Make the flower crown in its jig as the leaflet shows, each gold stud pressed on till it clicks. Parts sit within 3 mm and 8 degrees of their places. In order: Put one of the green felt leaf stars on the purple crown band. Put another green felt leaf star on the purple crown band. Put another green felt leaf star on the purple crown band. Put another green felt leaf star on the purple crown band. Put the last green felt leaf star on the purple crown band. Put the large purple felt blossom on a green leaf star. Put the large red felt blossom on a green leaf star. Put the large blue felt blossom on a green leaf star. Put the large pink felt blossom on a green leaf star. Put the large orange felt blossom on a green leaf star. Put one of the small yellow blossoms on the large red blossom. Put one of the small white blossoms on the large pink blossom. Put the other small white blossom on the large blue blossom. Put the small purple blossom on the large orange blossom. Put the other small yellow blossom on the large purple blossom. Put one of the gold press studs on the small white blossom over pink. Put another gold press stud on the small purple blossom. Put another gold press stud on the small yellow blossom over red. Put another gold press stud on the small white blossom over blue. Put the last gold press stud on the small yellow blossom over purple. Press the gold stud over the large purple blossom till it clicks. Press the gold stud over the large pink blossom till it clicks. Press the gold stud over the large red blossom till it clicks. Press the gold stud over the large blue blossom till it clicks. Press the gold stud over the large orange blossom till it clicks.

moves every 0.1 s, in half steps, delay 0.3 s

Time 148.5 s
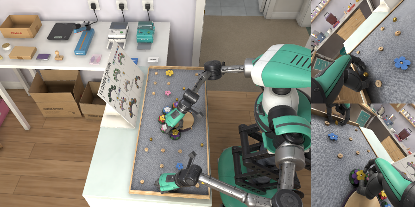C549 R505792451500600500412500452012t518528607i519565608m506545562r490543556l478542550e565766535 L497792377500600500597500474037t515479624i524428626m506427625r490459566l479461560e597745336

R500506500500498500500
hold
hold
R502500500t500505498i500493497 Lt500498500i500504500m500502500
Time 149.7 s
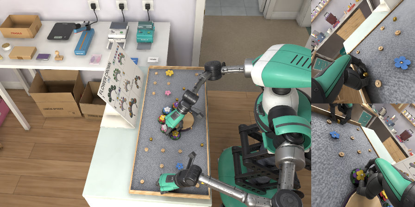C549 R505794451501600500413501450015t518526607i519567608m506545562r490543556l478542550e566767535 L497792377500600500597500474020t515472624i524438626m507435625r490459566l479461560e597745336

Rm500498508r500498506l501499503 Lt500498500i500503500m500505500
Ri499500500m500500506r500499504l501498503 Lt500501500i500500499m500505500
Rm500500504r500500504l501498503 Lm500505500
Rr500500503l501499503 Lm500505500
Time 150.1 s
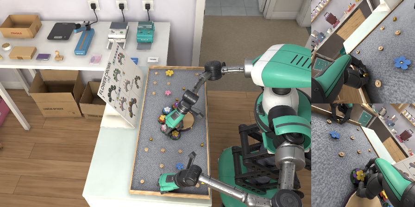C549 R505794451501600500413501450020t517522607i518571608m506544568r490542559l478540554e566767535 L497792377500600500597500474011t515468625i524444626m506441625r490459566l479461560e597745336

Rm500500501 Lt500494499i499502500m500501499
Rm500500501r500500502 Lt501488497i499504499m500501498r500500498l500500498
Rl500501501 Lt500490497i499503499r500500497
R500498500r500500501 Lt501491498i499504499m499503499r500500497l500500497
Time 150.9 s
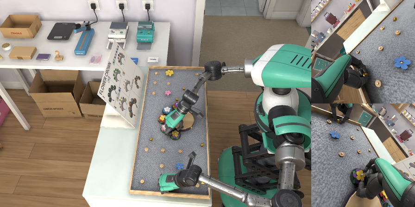C549 R505794451501600500413501450020t517522607i517571608m506543574r490541566l479539559e566767535 L497792377500600500597499474008t515467624i524444625m506444625r490460563l479461557e597745336

R516440567500510500500e513474549 L500444572500506500500t501490497l500500498
R521460591500510500500e526488571 L499466596500506500500r500499497l500500498
R524484605500510500500 L498484608500506500500
R524496609500510500500 L500494610500506500500l500499498e446482531
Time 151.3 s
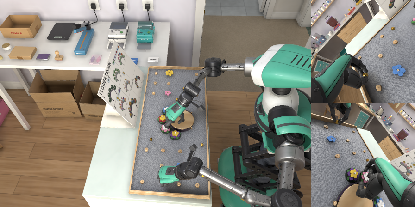C549 R507782457500600500412500453020t517522607i517571608m506543574r490540566l479539560e565763537 L497782383499600500596501472007t515467624i524444625m506445625r490459560l479460554e596744336

R526500611500510498500 L500498610500506500500
R528500611500510498500 L502498610500506500500r499499499
R526502609500510498500 L500500610500508500500
R526502609500510500500 L500500610502508502500e443484551
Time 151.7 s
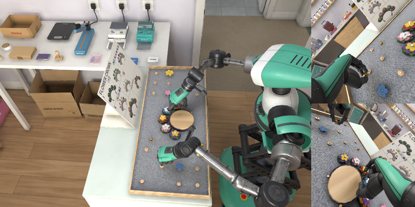C549 R512779479499600500408499460020t517522607i517571608m506543574r490540566l479539560e573762554 L497779405500600500595500468007t515467624i524444625m506446625r490459557l479459552e586740341

R524500609500510500500 L500500610502506502500e445482555
R524498607500510500500 L500498608500506500500e445484561
R523502599500510498500 L502500600500506500500e449488563
R521500589502510498500 L501498590
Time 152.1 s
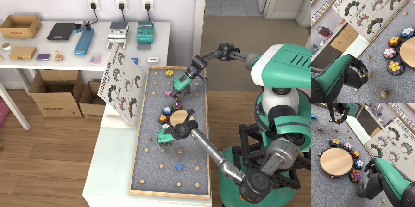C549 R518779502499600499406499467020t517522607i517571608m506543574r490540566l479539560e588763570 L497779429500600500593500463007t515467624i524444625m506446625r490458557l478459551e573737351

R518504573502508498500 L500502574502504502500
R515504559500506500500 L499506560
R510510541 L500512540500502500500
R505514526500502500500 L501516524500502500500
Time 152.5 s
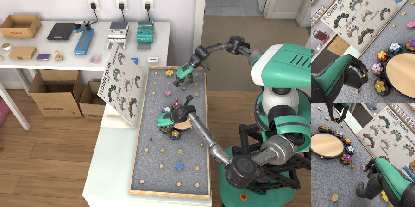C549 R523779522500600500403500474020t517522607i517571608m506543574r490540566l479539560e604760581 L497779450500600500592500460007t515467624i524444625m506446625r490458557l478459551e563734364

R503516510 L501518510t501491498i498507498m500503499r500499499
R500516502 L500516502
L500510500
hold
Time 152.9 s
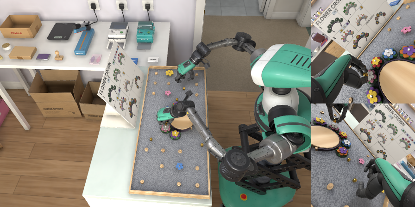C549 R525782530500600500403500476020t517522607i517571608m506543574r490540566l479539560e613757584 L497782458500600500591500458007t515467624i524444625m506446625r490458557l478459551e559735370

hold
hold
hold
Rt500500501i500501501
Rt501496507i500507509m500501510
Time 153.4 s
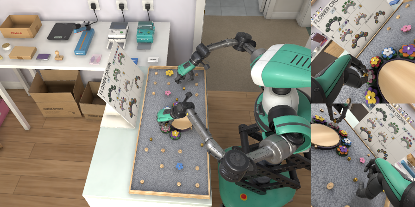C549 R525783530500600500403500476020t517522607i517571608m506543574r490540566l479539560e614757585 L497784458499600500591501458007t514467625i523445626m506446625r490457556l478459551e558736371

Rt500484516i501520516m499511531
Rt500473516i503528514m499540547
Rt499473508i505525505m500553538
Rt498482500i504509500m501544518
Rt498491498i504504499m501528502
hold
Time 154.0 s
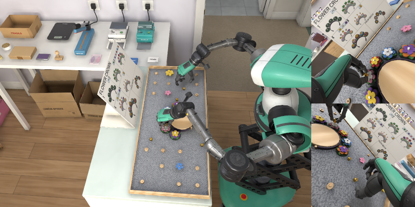C549 R525783530500600500403500476053t517506623i517593625m505555608r490540566l479539560e614757585 L497783458499600500591501458007t514467625i523445626m506446625r490457556l478459551e558736371

hold
hold
hold
hold
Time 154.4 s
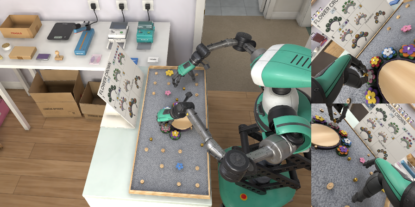C549 R525783530500600500403500476096t515488623i523604625m506604625r490540566l479539560e614757585 L497783458499600500591501458007t514467625i523445626m506446625r490457556l478459551e558736371

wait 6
L500498500
L498498500
L496500500
L498504502
L500504502
L500504500
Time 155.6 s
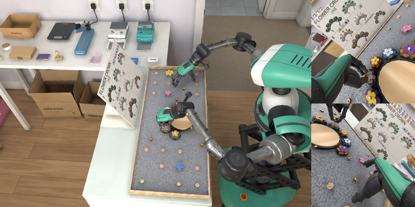C549 R525783530500600500403500476096t515488623i523606624m506606625r490540566l479539560e614757585 L496783458499600500591501458007t514467625i523445626m506446625r490457556l478459551e558736371

L500504500
L500504500
L500504500
L500506500
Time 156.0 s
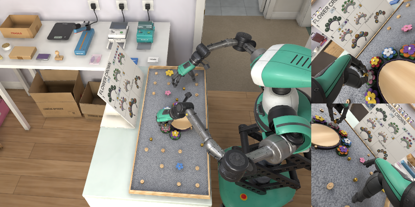C549 R525783530500600500403500476096t515488623i523606624m506606625r490540566l479539560e614757585 L496784458499600500591501458007t514467625i523445626m506446625r490457556l478459551e558736371

L500506500
L502508500t503490497i499507497m500502499
R500500500
hold
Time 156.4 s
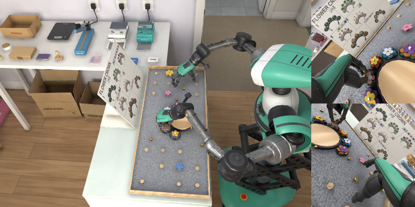C549 R525783530500600500403500476096t515488623i523606624m506606625r490540566l479539560e614757585 L496785458499600500591501458007t514467625i523445626m506446625r490457556l478459551e558737371

Lt502491498
hold
hold
hold
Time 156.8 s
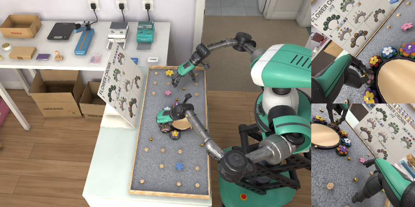C549 R525783530500600500403500476096t515488623i523606624m506606625r490540566l479539560e614757585 L496786458499600500591501458007t515467624i524445625m506445625r490457556l478459551e558737371

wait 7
Rt500509502i500497501m500496500 Lt501494498i499505498m500501499
Rt500515501i500491501m500490500 Lt500498500i500501500m500501500
Rt500517501i500489501m500487500 Lt500501500i500499500m500499500
Rt500513500i501488500m500487500 Lt500501500i500499500m500499500
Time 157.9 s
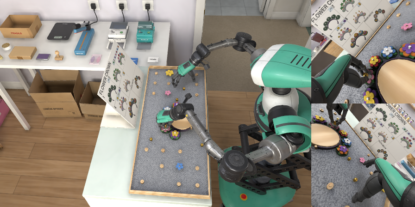C549 R525783530500600500403500476096t515488623i523606624m506606625r490540566l479539560e614757585 L496786458499600500591501458007t515467625i524445625m506445625r490457556l478459551e558737371

Rt500512500i501489500m500487500 Lt500502500i500498500m500498500
Rt500512500i500489500m500488500 Lt501502500i500497500m500497500
Rt500512500i500488500m500488500 Lt501505500i500492500m500491500r500501502l500501502
Rt500510500i500489500m500488500 Lt501503500r500500504
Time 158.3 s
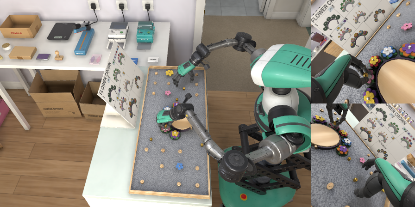C549 R525783530500600500403500476069t515507624i524592625m506590625r490540566l479539560e614757585 L496786458499600500591501458010t514469625i524443626m506444625r490457556l478459551e558737371

Rt500509500i500488500m500488500 Lt500501500r500501503l500502505
Rt500508500i500488500m500489500 Lr500502506
Rt500499500i500499500m500499500 Lt500499500
Rt500505499i500497499m500497499r500500499l500500499 Lr500501505l501500502
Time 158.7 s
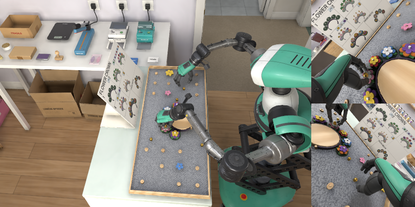C549 R525783530500600500403500476040t515521624i524577626m506575625r490540566l479539560e614757585 L496786458499600500591501458022t515473625i524436625m506436625r490458559l478460553e558737371

Rt500503500i500495500m500497500r500499500l501500500 Lr500500502l501500502
Ri500495500l501500500 Lr500500502
Rt500499500i500499500m500501500l500500501 Ll500500502
Rt500505499i499498499m500498499r500501499l500500499
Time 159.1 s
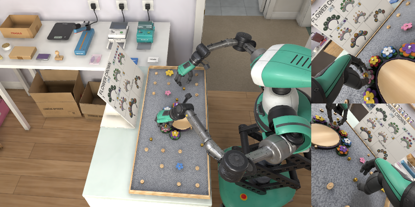C549 R525783530500600500403500476028t515526624i524570625m506568625r490540566l479539559e614757585 L496786458499600500591501458022t515472625i524435626m506435625r490460565l478461557e558737371

R502502500t500501500i500499500m500499500r500501500l499500500 L500496498
R502510500500502500500t500504500i500498500m500498500l500500499 L498486498e502488500
R502518500t501507498i500495499m500496499r500500497l500501498 L494476494
R500520500t501512496i499493498m500494498l501501497 L475466479
R500516500t499497501i500501501m500501501r500500501l500500501 L456466460
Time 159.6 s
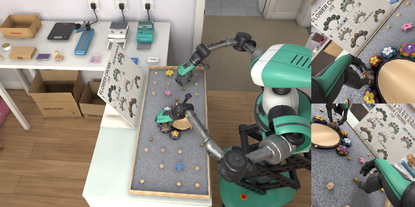C549 R525784530500600500403500476020t515530624i524565625m506565625r490540566l478539559e614757585 L496786458500600500591501458022t515472625i524435626m506435625r490460566l478461559e558737371

R500508498r500500502l500500502 L441478447
L437496443
Rr500500501l500500501 L443510449498500500500
L456520462
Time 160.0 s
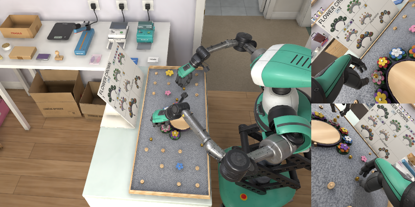C549 R525788530500600500403500477013t515535623i523562625m506562624r490540565l479539558e615758585 L489779452499600500591501458022t515472625i524435626m506435625r490460566l478461560e559735370

L473526477500500500500
L487530489e500504500
L496522494e500500500
L500514498e498506500
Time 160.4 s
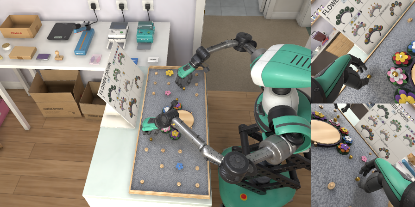C549 R525788530500600500403500477020t514529624i524564626m506564625r490540566l478539560e615758585 L478782443500600500591500458022t515472625i524435626m506435625r490460566l478461560e558737370

Le500506498
hold
hold
hold
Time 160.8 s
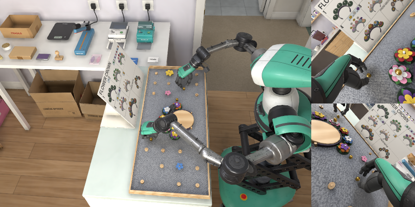C549 R525788530500600500403500477020t514529624i524564626m506564625r490540566l478539560e615758585 L477787442500600500591500458022t515472625i524435626m506435625r490460566l478461560e558739370

hold
hold
R500500500
R500504500
R500508500
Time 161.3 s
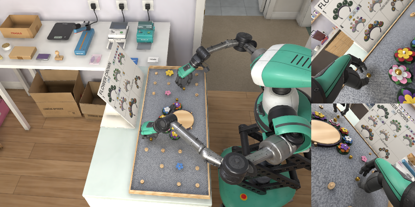C549 R525788530500600500403500477020t514529624i524564626m506564625r490540566l478539560e615758585 L477787442500600500591500458022t515472625i524435626m506435625r490460566l478461560e558739370

R502510500
R502510500
R500510500
R500510500
R500510500
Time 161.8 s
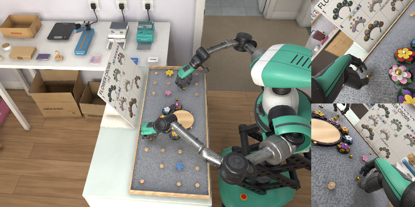C549 R525789530500600500403500477020t514529624i524564626m506564625r490540566l478539560e616758585 L477787442500600500591500458022t515472625i524435626m506435625r490460566l478461560e558739370

R500510500
R500510500
R502510500
hold
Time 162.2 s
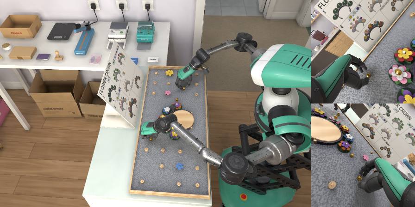C549 R525791530500600500403500477020t514529624i524564626m506564625r490540566l478539560e616758585 L477787442500600500591500458022t515472625i524435626m506435625r490460566l478461560e558739370

hold
hold
hold
hold
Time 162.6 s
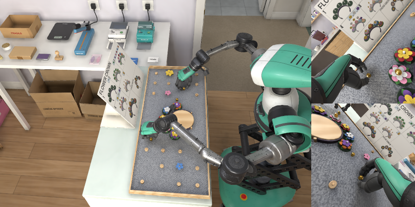C549 R525793530500600500403500477020t514529624i524564626m506564625r490540566l478539560e616759585 L477787442500600500591500458022t515472625i524435626m506435625r490460566l478461560e558739370

Rt501504500i500495500m500497500
Rt501506500i500494500m500495500
Ri500493500m500495500
Rt500505500i500493500m500495500
Rt500500499i500498499m500495500
R500500500m500495500
Rt500504499i499495499m500499499
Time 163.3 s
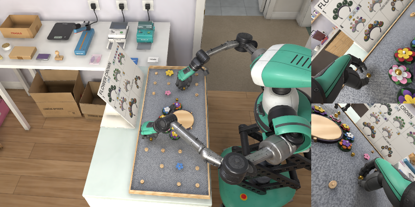C549 R525793530500600500403500477011t515534625i524559626m506560625r490540566l478539560e616759585 L477787442500600500591500458022t515472625i524435626m506435625r490460566l478461560e558739370

Rt501511498i499493499m500499499r500500499l501500499
Rt501514497i499492498m500498498r500500497l501500497
Rm500496498
R500496500r500500497l501500497
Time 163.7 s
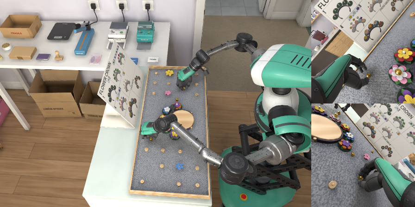C549 R525793530500600500403500477009t515533624i524557626m506556626r490540566l478539560e616759585 L477787442500600500591500458022t515472625i524435626m506435625r490460566l478461560e558739370

R500484500m500495498r500500497l501500498 L500500500
R498466496i498492497l500500498e490490499
R493444478t503512496r500500497l500500498
R486432457l500500498
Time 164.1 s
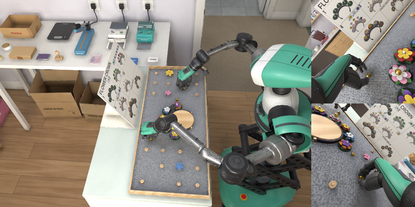C549 R525793530500600500403500477006t514535625i525556626m506557625r490540563l479539557e616759585 L477787442500600500591500458022t515472625i524435626m506435625r490460566l478461560e558739370

R474446429t503513496r499500497l500501498
R465468410500500498500i497491497l500501498
R465486404t503514496m500495497r500501498
R469496410l500501499
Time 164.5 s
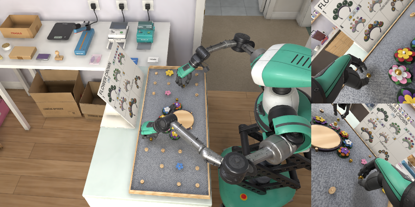C549 R523783526500600500403500477006t515535624i525556626m506557625r491540560l479539554e610758583 L477787442500600500591500458022t515472625i524435626m506435625r490460566l478461560e558739370

R474504425m499494497r500501499l500501499
R481510441t502514495i498490496r499501499e458504464
R488518459e477504479
R493522476t502515495m500495498r500502499
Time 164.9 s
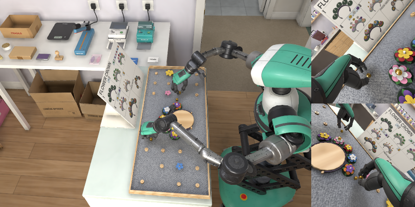C549 R516779507501600499403501477006t515535625i524557626m507557625r490541557l479541552e590763572 L477787442500600500591500458022t515472625i524435626m506435625r490460566l478461560e558739370

R495520490t503515495
R500514498
R502508500
hold
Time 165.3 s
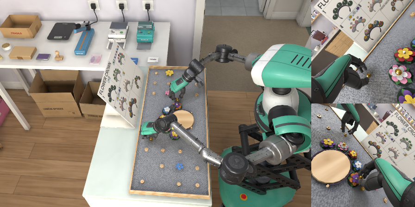C549 R513782497501600500403501477005t515536624i525556626m506556625r490542556l478541551e584764566 L477787442500600500591500458022t515472625i524435626m506435625r490460566l478461560e558739370

R500500500
hold
hold
hold
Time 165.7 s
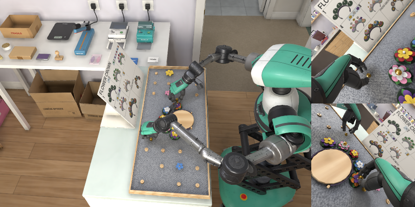C549 R512785497501600499403500477005t515536624i525556626m506556625r490543556l478541551e584765566 L477787442500600500591500458022t515472625i524435626m506435625r490460566l478461560e558739370

R500500500 L502502500
R498502500 L502506500
R498506500 L502510500
R500506500 L500510500
R500504500 L500510500
R500504500 L500510500
R500504500 L502510502
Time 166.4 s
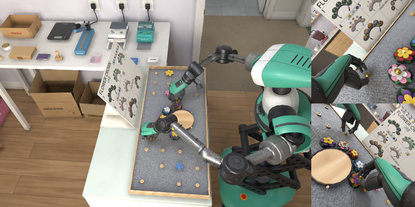C549 R512785497501600499403500477005t515536624i525556626m506556625r490543556l478541551e584765566 L477788442500600500591500458022t515472625i524435626m506435625r490460566l478461560e558739370

R502504500 L500510500
R500508500 L500510500
R500510500i497489496 L500510500
R500500500500500500500 L500498500
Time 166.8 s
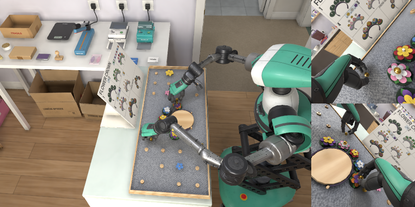C549 R512786497500600499403500477005t515536624i525556626m506556625r490543556l478541551e585765566 L477790442500600500591500458022t515472625i524435626m506435625r490460566l478461560e558740370

hold
R500500500
hold
hold
